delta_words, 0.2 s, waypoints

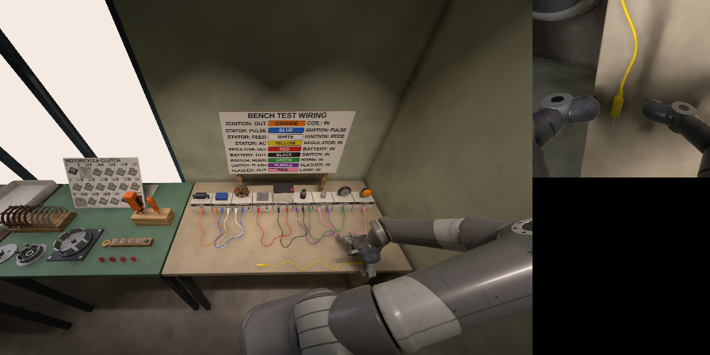R 419 874 376, -1 100 4, -18 -4 98, 40, tips 0 -33 158, 30 125 156, 0 31 160, -30 124 158. Base. Camera 906, 0 68 73, 100 0 0

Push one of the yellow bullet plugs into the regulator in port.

R down 13 away 1 tipaway 0 close 9t500505500i500500500m500495500r500502499 B500500500
